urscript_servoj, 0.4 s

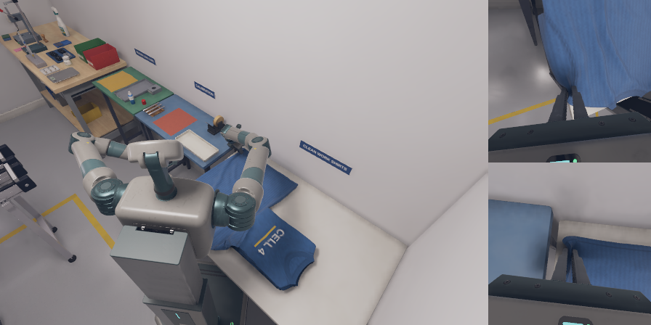R joints 79 9 -107 54 -113 68 93, 813 -132 18, 31 -24 -92, -61 -79 0, 11. L joints 83 50 -119 122 -96 53 -148, 405 196 17, -20 -26 -95, -58 -75 33, 13. Torso joints 758. Base. Camera -418 -316 1276, 67 9 -74, 13 -99 0
servoj([1.3728, 0.1565, -1.8590, 0.9359, -1.9763, 1.1836, 1.6274]) # right
rq_move(232) # right
servoj([1.4522, 0.8657, -2.0769, 2.1269, -1.6739, 0.9217, -2.5910]) # left
rq_move(230) # left
set_torso([0.758])
set_base([0.000, 0.000, 0.0000])

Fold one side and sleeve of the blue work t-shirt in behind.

servoj([1.3710, 0.1602, -1.8614, 0.9408, -1.9787, 1.1828, 1.6297]) # right
servoj([1.4574, 0.8558, -2.0804, 2.1492, -1.7206, 0.9349, -2.5334]) # left
set_base([0.000, 0.000, 0.0003])
